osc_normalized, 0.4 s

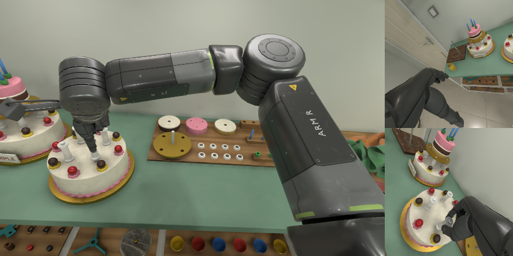R 562 -65 142, 0 0 -100, 100 -4 0, 5, tips 16 32 124, 16 59 126, 7 45 65, -10 42 58, -22 41 52. L 462 373 356, 0 0 -100, -100 0 0, 96, tips 15 12 123, 21 -106 124, 4 -106 125, -13 -107 122, -28 -104 102. Base. Head -35 30. Camera 141 -50 475, 63 -50 -59, -57 -82 8

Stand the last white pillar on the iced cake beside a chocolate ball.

[-0.004, -0.001, -0.057, 0.000, 0.000, 0.000, 1.00, 0.000, 0.000, 0.000, 0.000, 0.000, 0.000, 0.000, 0.000, 0.000, 0.000, 0.000, 0.000, 0.000, 0.000, 0.000, 0.000, 0.000, 0.000, 0.000, 0.000, 0.000, -1.00, 0.000, 0.000, 0.000, 0.000, 0.000, 0.000, 0.000, 0.000, 0.000, 0.000, 0.000, 0.000, 0.000, 0.000, 0.000, 0.000, 0.000, 0.000, 0.000, 0.000]
